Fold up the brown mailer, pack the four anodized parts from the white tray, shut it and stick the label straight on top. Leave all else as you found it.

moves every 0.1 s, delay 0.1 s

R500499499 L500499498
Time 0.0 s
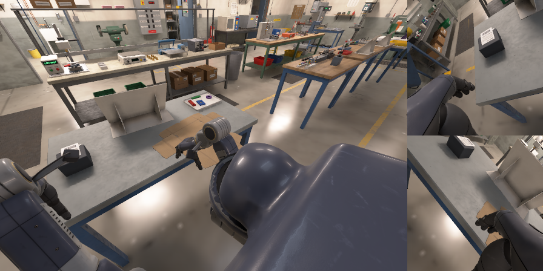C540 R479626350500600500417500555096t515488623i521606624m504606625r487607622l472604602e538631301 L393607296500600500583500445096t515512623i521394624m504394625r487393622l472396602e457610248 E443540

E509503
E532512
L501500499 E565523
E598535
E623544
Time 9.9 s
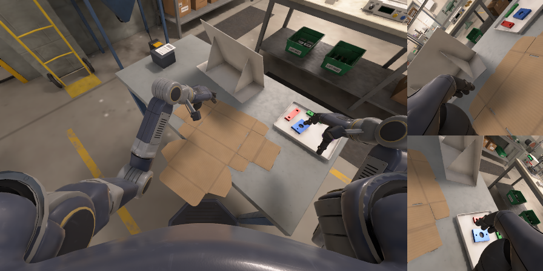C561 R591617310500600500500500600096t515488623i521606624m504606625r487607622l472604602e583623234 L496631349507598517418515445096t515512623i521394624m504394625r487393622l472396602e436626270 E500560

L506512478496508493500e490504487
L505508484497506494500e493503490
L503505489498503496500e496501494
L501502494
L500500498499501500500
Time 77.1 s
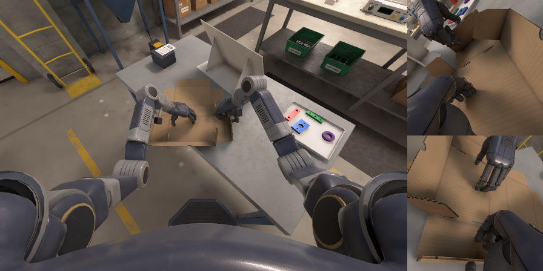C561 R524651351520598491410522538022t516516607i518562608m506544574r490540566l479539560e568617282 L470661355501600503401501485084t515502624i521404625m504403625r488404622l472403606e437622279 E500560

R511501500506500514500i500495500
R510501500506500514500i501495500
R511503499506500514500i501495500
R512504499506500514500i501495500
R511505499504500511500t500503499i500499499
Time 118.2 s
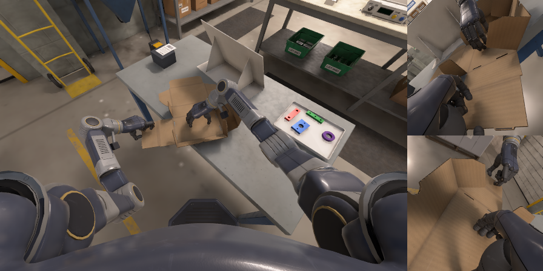C561 R491661354499600501401499486076t515502625i521593625m503591625r487594622l473593608e554609295 L425662341518597514422522442029t515484607i516422608m506456575r490460566l478461559e434630259 E500560

L507497501
Rt501512501m501497502 L507497501t503497498
Rm501498502 L507496502
Rt501511501 L507496502
Rm500499502 L507497501
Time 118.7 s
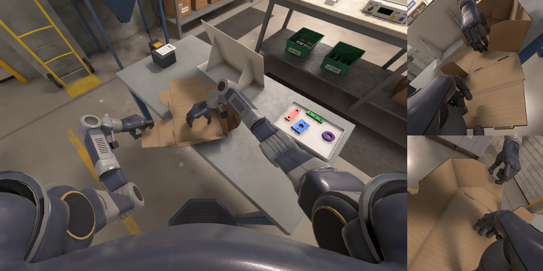C561 R491661354499600501401499486076t515502625i521593625m504591625r487594622l473593608e554609295 L426660341518597514422522442029t516483606i516422608m506456575r490460566l478461559e434630260 E500560

L507497501t503499499
Rt501510501 L508496502
Rm500500502 L508494502
Rt501509501 L509493501
Rm500501502 L510493502t503499499
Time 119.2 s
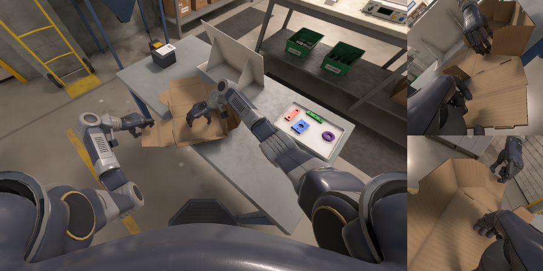C561 R491661354499600501401499486076t515502625i521593625m504591625r487594622l473593608e554609295 L426657341518597514422522442029t516483607i516422608m506456575r490460566l478461559e434630260 E500560

L511491502499501501500
Rt501508500 L513489502
Rt501507500m500502501 L518487504498500501500t503500499
L523485505498500502500
L527487506498500502500
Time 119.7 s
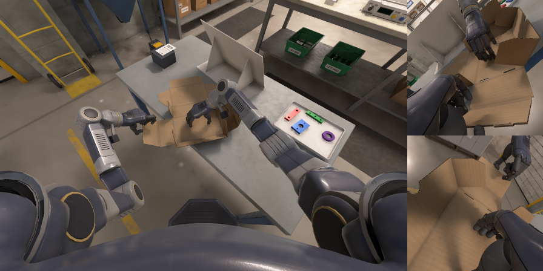C561 R491661354499600501401499486076t515502624i521593625m504592625r487594622l473593608e554609295 L430651342516598512421520442029t516483606i516422608m506456575r490460566l478461559e434629261 E500560

Rt501506501m500502502 L528491506
Rt501505501m500502502 L528495506
L528499507t500502500
Rt501504501m500503502 L528504507t499502500
L525507506
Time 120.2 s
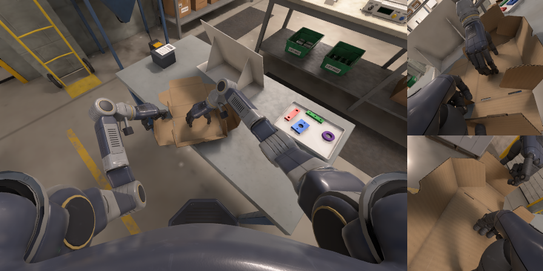C561 R490661354499600501401499486075t515503625i521593625m504592625r487594622l473593608e554609295 L444647345514598510421517442029t518483607i516422608m506456575r490460566l478461559e436630261 E500560

Rt501503500 L516506504t499501499
Rm500504502 Lt499500499
hold
Rt501502500 Lt499500499
Rm500505501
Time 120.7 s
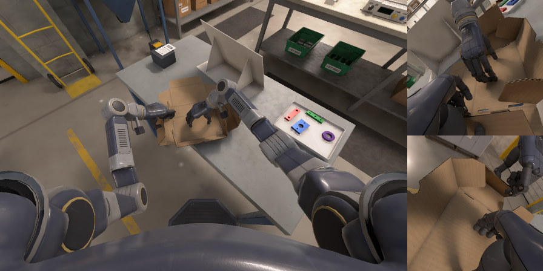C561 R490661354499600501401499486076t515502624i521593625m504592625r487594622l473593608e554609295 L451649347514598510421517442030t517484607i516422608m506456575r490460566l478461559e437630260 E500560

hold
hold
R503517496m499506502 L498502500496500505500i501504500
L496503499492500510500t499500500i501505500
Rt502502501 L495503499491500512500t501500500i501505500
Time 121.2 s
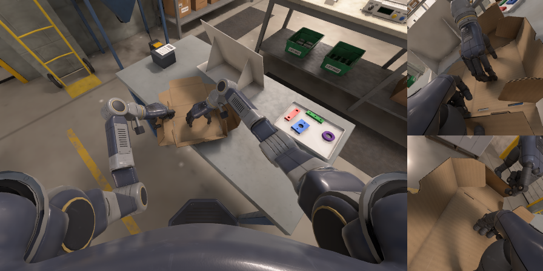C561 R490661354499600501401499486076t515502624i521593625m504592625r487594622l473593608e554609295 L450649347511599508420514441029t516484607i516423608m506456575r490460566l478461559e437630261 E500560

Rm499506501 L495504499491500513500t501500500i500505500
L495504499491500513500i500505500
Rm499507501 L495504499491500512500i500505500
L495504499491500512500i501505500
L494504499492500511500i501505500
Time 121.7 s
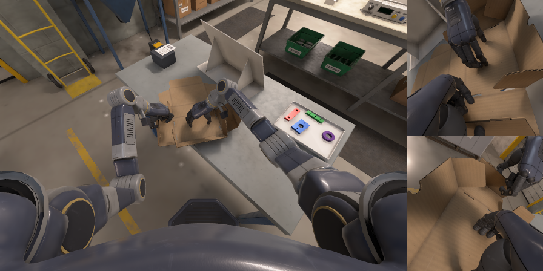C561 R490661354499600501401499486075t515503625i521593625m504592625r487594622l473593608e554609295 L447651345488599492420486442025t516484607i517432608m506456574r490460566l478461559e435627268 E500560

L488501497499500502500i501505500
Rt502501500 L482499495505500493500i501505500
Rm499507501 L483499495508500489500i500505500
Rt502500500 L488500497509500488500i500505500
L490501497509500488500i500505500
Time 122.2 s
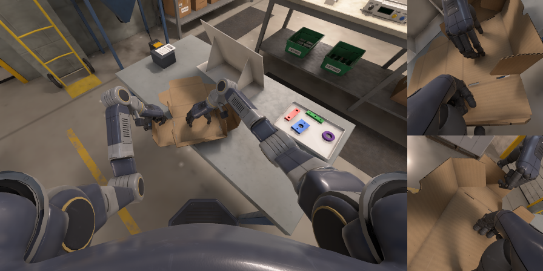C561 R490661354499600501401499485075t515503624i521593625m504593625r487594622l473593608e554609295 L440651343489599492420486442021t516484607i518439608m506456574r490460566l478461559e434627267 E500560

Rt502500501m499508502 L490502497509500488500i501505500
L489503497509499488500i501505500
L489505496508500488500i501505500
L491505497505500493500t500496499i500503498m500500499r500500499
Rt502499500m499509501 L495505498t500491498i501505496m500500497r500500497l501499498
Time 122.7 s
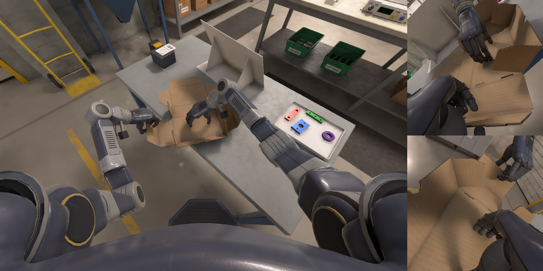C561 R490660354499600501401499486075t515503625i521593625m504592626r487594622l473593608e554609295 L435652342512599509420515441017t516484607i519447608m506456574r490460566l478461559e434630260 E500560

L497503498500500500500t501495500i500501500m499500500r500499500l501500500
Rt502498500 L497502498t501495500m500500501r500500501l500500501
L498501499t501496501
Rt502497500m499510501 L498501499t501495500
L498501498t501495500
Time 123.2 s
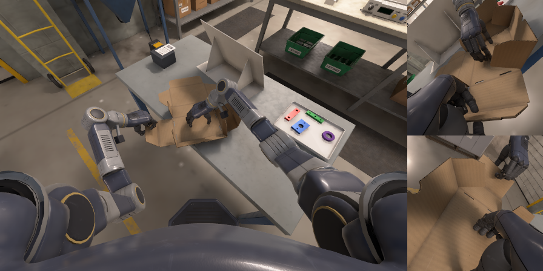C561 R490660354499600501401499486075t515503625i521593625m504592625r487594622l473593608e554609295 L433654341514599510421517442007t517475606i519449608m506457574r490460566l478461559e434630259 E500560

Rt501496499m498510500 L498501498t500495500
Lt500495500
Rt501495499m498511500 L499500500t500499499i500502499
Rm499511501 L502496501t500496497i501506496m500500498r500499498l501500499
Rt502496500 L505492502499500502500t501492495i502511493m500500497r500500497l501500497
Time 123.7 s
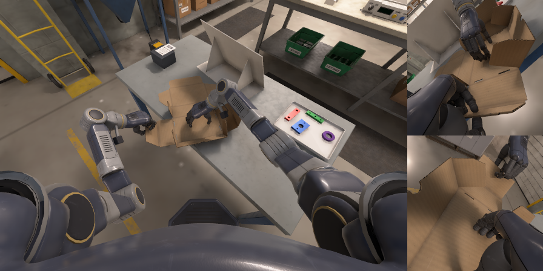C561 R490661354499600501401499485076t515502624i521593625m504592625r487594622l473593608e554609295 L432654340514599510421517442001t518469607i519448608m506457574r490460566l478461560e435630259 E500560

L506490502496500505500t501489495i502512492m500500497r500500497
L506490502494500507500t501491495m500500497r500500497l501500497
Rm499512501 L507489502494500508500i502511492m500500497r500500497
L508489503494500509500m500500497r500500497l501499498
L509489503493499509500m500500497r500500497l500500498
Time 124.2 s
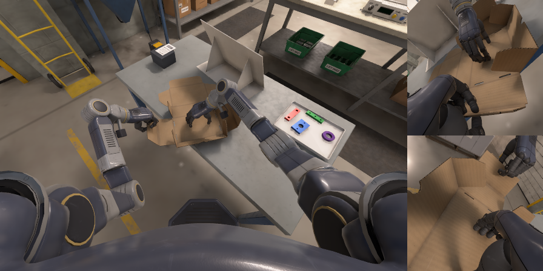C561 R490661354499600501401499486076t515502624i521594625m504592625r487594622l473593608e554609295 L435648341503600502419504441000t517467607i520450608m506455570r490460561l479461555e434629263 E500560

Rt502496501 L509489503492499510500
Rm499512501 L510488503492500510500m500500497r500499497l500500498
Rt502495500m499512501 L512488504493500510500
L519486505493499510500m500500497l500499498
Rm499510501 L526484507493499509500i502511493m500500497r500499499
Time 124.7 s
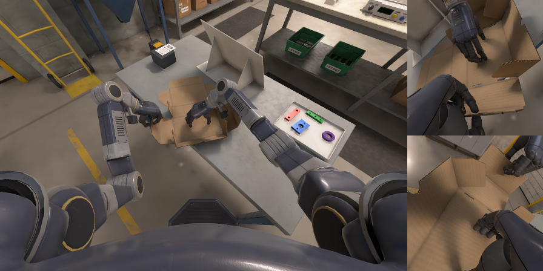C561 R490660354500600501401500486077t515502625i521594625m504595625r487594622l473593608e554609295 L439643341486599490420483442000t517467607i519450608m506455566r490459557l479460553e433626270 E500560

Rt502494499 L530486508495500505500
L530489509t502490492i501508494r500499499l500499499
L530493508499499500500
Rt501494499m499510501 L529497508i501506495l500499500
Rt501493499 L526501507t503488490
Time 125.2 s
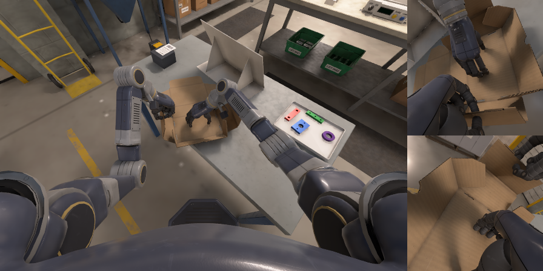C561 R490661354499600501401499486077t515502625i521594625m504594625r487594622l473593608e554609295 L454636345476596484422472444000t516468609i520453606m506455563r490457557l478459551e436622280 E500560

Rm500509501 L523503507
L519504506
L514504505r500500498
Rt502492500 L499503501
L482502498
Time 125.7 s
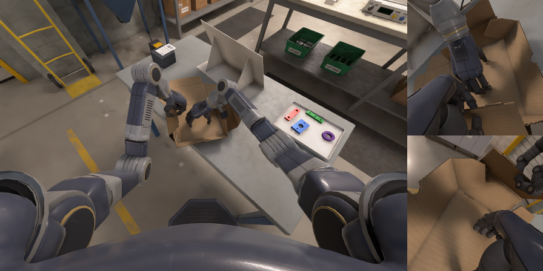C561 R490661354499600501401499486077t515502624i521594625m504594625r487594622l473593608e554609295 L465635347476596484422471445000t516468609i520451608m506455563r490456558l478458551e439620283 E500560

Rt502492499 L471503495
Rm500508501 L468504494
Rt501492499 L468506494
Rt501494499 L469508494
Rm500507501 L473509495500499498500t504491493
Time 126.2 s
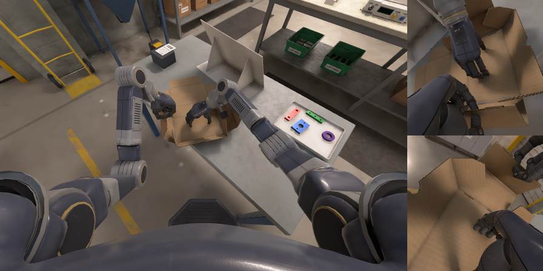C561 R490661354499600501401499486080t516499625i521594625m504595625r487594622l473593608e554609295 L451636344477596484422472444000t516466607i520450608m506455563r490457556l478458551e435622278 E500560

Rt501495499 L479508496
L487505498
Rt500497499m500506501
Rt500498500
Rm500505501
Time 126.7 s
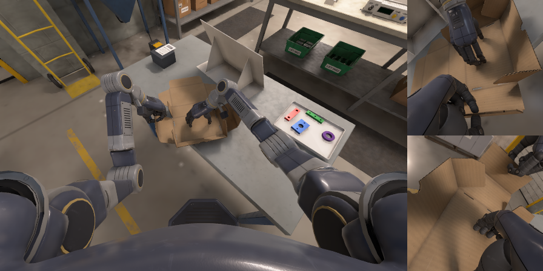C561 R490661354498600501401498486082t516497624i521594625m504595625r487594622l473593608e554609295 L443639342479596484422474443000t517466607i520450607m506455563r490457556l478458551e433624275 E500560

Rt500499500 L499501500501500500500t503493496i501507496
Rt500499500 Lt501498499i500502499
Rt500500499m500504501 Lt500501500i500499500
Rt500501500 L499501501t500502499i499498500
Lt500504499i499497500
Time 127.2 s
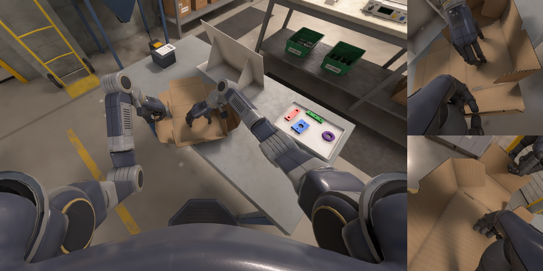C561 R490661354499600501401499486082t516497624i521594625m504595625r487594622l473593608e554609295 L443639342479597485422474443000t516467607i520449608m506455563r490457556l478458551e433624274 E500560

Rt500502501m500503502 Lt500505501i499496500
Rt500503501 Lt500510500i499485500m500501505r500502503l501502502
Rm500502502 Lt499514502i498479500m500501504r500501503l501502505
Rt500504500 Lt498517507i497478503m500502508r500502506l501502505
Lt499510504m500500506r500501503l500500502
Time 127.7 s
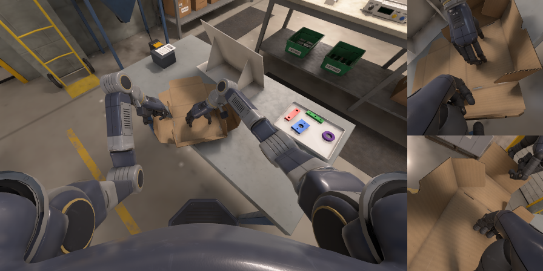C561 R490661354499600501401499486082t516497624i521593625m504595625r487594622l473593608e554609295 L442639342479597485422474443027t515484610i517426609m506457568r490458560l479461555e433624274 E500560

Rt500505500m500501502 Lt500503500m500500506r500500502l500500502
Lt500499497r500500502
Rt499506501m500500502 L499501500500500499500t500499498
L496502500504500494500r500500502l500500502
Rt499506501m500499502 L494503500507500490500r500500502
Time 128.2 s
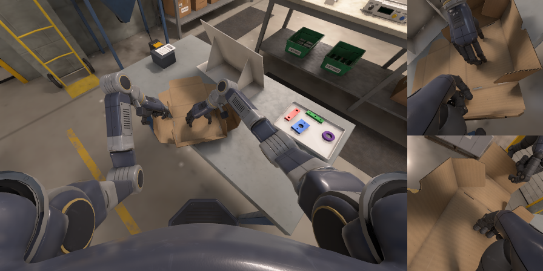C561 R490661354498600501401498486082t516498624i521594625m504596625r487594622l473593608e554609295 L442640342480597486422476443033t515487609i516420611m506457574r490459563l478461557e433624274 E500560

Rt499507501 L495500500505500493500
Rm500498502 L496496500l501500501
Rt500508501 L497489500r500501501
Rm500498502 L497482500
Rt500509501m500497502 L492474498
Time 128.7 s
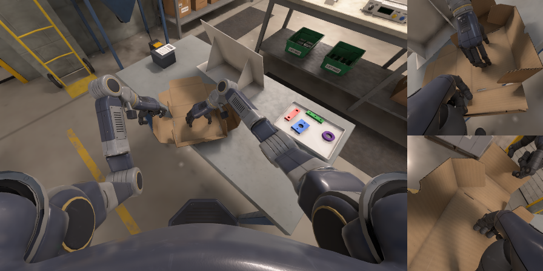C561 R490661354498600501401498486082t515498624i521593625m504595625r487594622l473593608e554610295 L440637342489599492420486442033t515487609i516420611m506457574r490459566l479461559e432625272 E500560

L489471498
Rt499510502 L492481498
Rm500496502
Rt499511501
Rm501496502
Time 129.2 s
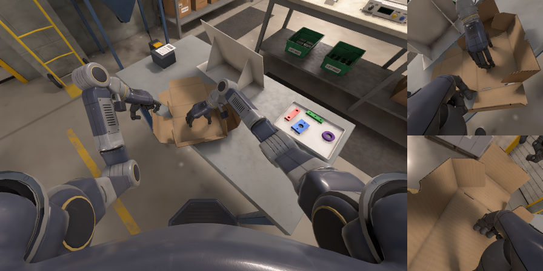C561 R490661354498600501401499486082t515498625i521594625m504595625r487594622l473593608e554609295 L437627341489599492420486441033t515487609i515420611m506457574r490460566l479461559e430622277 E500560

Rt500512501m501495502
L500500501t501502503i499497504
Lt502508510i499489511
Rt499513501m500494501 Lt499516514i499481513
Rm500493501 Lt499521510i501483508
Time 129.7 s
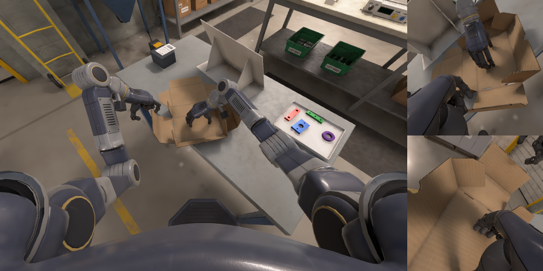C561 R490661354498600501401498486082t516498624i521594625m504596625r487594622l473593608e554609295 L437627341489599492420486442044t517492617i514411620m506457574r490460566l479461559e430622277 E500560

Lt501516503i501488501
Rt500514500 Lt500507500
Rm501492501 Lt499503499
Rt500515500
Rm501491502 L501500502501500500500t499496501i500504501
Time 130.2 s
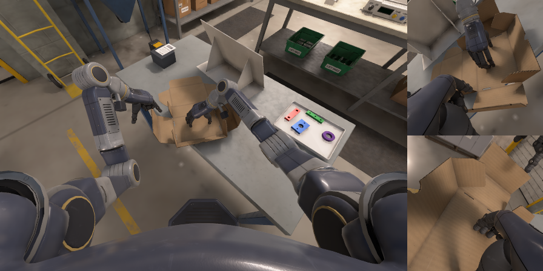C561 R490661354498600501401499486081t516498624i521594625m504596625r487594622l473593608e554609295 L437627341489599492420486442071t515512623i515394624m506457574r490460566l479461559e430622277 E500560

Rt499515501 L503499510503503500500t500487502i500511502
Rt499515501m500490502 L506497518506506501500t500486501i500512501
Rm500490501 L508497523507507501500i500513500
Rm500490501 L508497524508507500500i500511500
Rt500515501m501489501 L508499524508507500500t500499498i500512500
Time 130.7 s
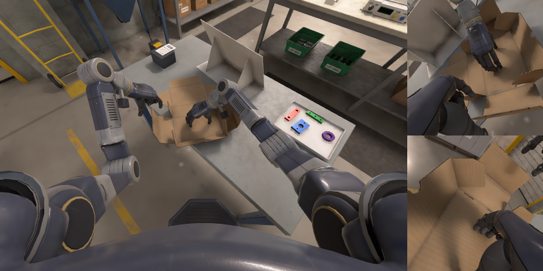C561 R490661354498600501401499486080t515499624i521594625m504595625r487594622l473593608e554609295 L439626350487599501416490447047t515496627i515411625m506457574r490460566l479461559e430621280 E500560

L509500524508507501500t500497498i500505500
Rt500516501 L510502524508507501500t500490500i500505500
Rm500489501 L510503524508507501500t500489500i500503500
Rm500488501 L510505524508507501500t500496500i500507500
Rt499516501 L510508523507507501500i500502500
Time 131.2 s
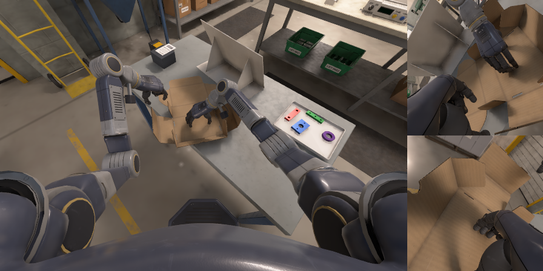C561 R490661354499600501401499486080t515499624i521593625m504595625r487594622l473593608e554609295 L444627363487598517409496458033t515487625i515421625m506457574r490460566l479461559e430618284 E500560

L509511520507507501500t500498500i500503500
Rt500516501 L507513518507507500500t501489499i501509499m500500498r500500498l500500498
Rm501487501 L506516516507506500500t500498500i500501500m499500500r500500501l500500501
Rt500516501 L506518514506505501500t500501500i500495500m500500501r500500501l500500501
L505517509505504501500
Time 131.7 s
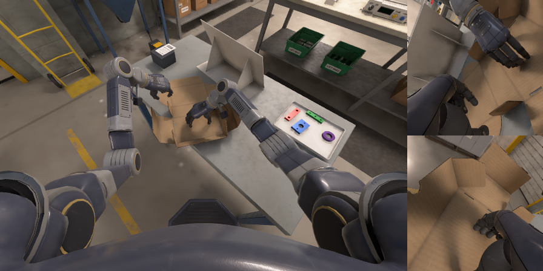C561 R490661354499600501401499486079t515500624i521594625m504595625r487594622l473593608e554609295 L449634374489595531405499469025t515482624i515427625m506457573r490460566l479461559e431617286 E500560

L503514505503503500500t500501500
Rm501486501 L501513503502502500500
L501512502502502500500
L501507501
hold
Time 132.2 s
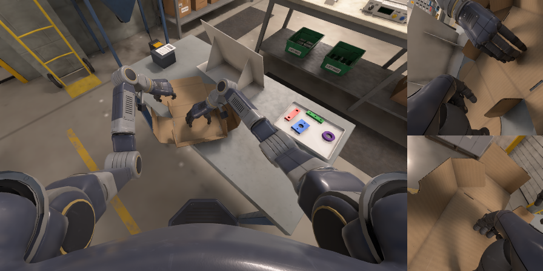C561 R490661354499600501401499486079t515500624i521593625m504594625r487594622l473593608e554609295 L450641376490593536403500474030t515484624i515422625m506457574r490460566l479461560e432618284 E500560

Rm501486501
hold
hold
Rm501485501
hold
Rm501485500
L501500500
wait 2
Rm500490501 L500500500
R504516496t500514501 L500503500t500495500i500505500
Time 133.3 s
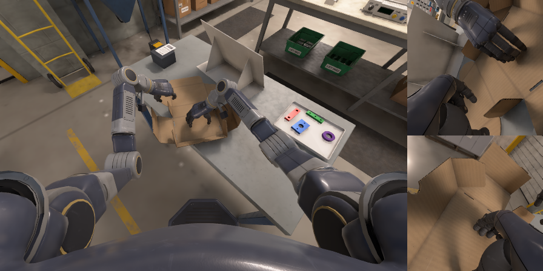C561 R490661354499600501401499486076t515501625i521594625m505590625r487594622l473593608e554609295 L450641376490593536403500474030t515484624i515422625m506457574r490460566l479461560e432618284 E500560

R504515496m500491501 L500509500
R504514496m500492501 L501513500t500495500i500505500
L501513500t500496500i500504500
Rm500492501 L500513501t500496500i500504500
Rt500512500m500493501 L500513500t500496500i500504500
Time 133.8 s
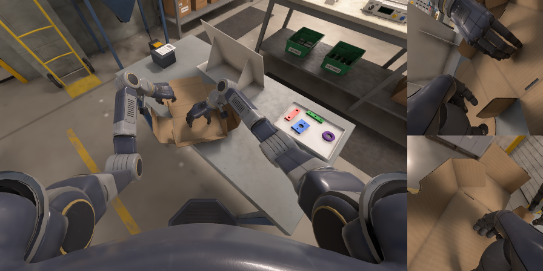C561 R490660353499600501401499486075t515502625i521594625m504591625r487594622l473593608e554609294 L450646376490593536403500474020t515478624i515429625m507457574r490460566l479461560e432619282 E500560

L500511500t500496500i500504500
Rt501511500m500493501 Lt500496500i500504500
Rm500494501 L501501500t500496500i500505500
Rt501510501 Lt500495500i500505500
Rm500495501 Lt500495500i500505500
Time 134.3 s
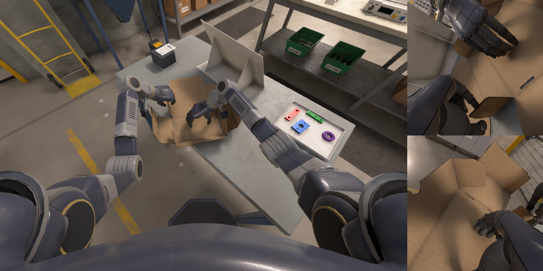C561 R490660353499600501401499486075t515502624i521594625m504591625r487594622l473593608e554610294 L450649376490593536403500474011t515472624i516435625m507457574r490460566l479461560e433620281 E500560

Rt501509501 Lt499496500i500505500
Rm500496501 Lt499496500i500505500
Rt501508500 Lt500495500i501505500
Lt500495500i500505500
Rt502507500m501497501 Lt500495500i500505500
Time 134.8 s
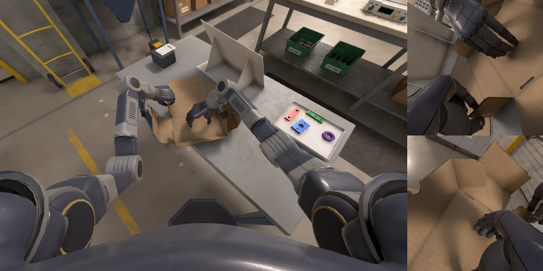C561 R490660353499600501401499486075t515502625i521594625m504591625r487594622l473593608e554609294 L450649376490593536403500474000t515465625i516443626m507457574r490460566l479461560e433620281 E500560

Lt500495500i501505500
Rm500498501 Lt500495500i501504500
Rt501506501m500498501 Lt500495498i501506498m500500499l500500499
Lt501487494i502514494m500500497r500500497l500500498
Rm500499501 L500500499t503479490i504522489l501500497
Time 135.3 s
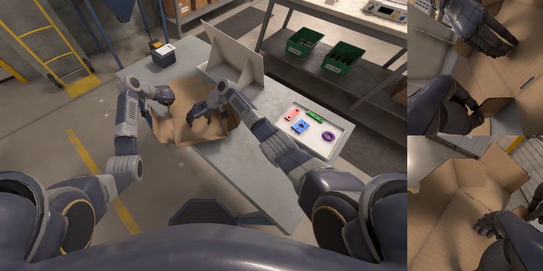C561 R490661353499600501401499486076t515502624i521593625m504592625r487594622l473593608e554609294 L450649376490593536403500474000t515461625i516447626m507457574r490460566l479461559e433620281 E500560

Rt502505501 L501498498t503478490i505522489m500500497r500500497
L502495495i504521490m500500497r500500497l501499497
Rt502504501m500500502 L503494493m500500497r500500497
L504493491m500500497r500500497l500500498
Rm500501501 L505493489m500500497r500500497l500500498
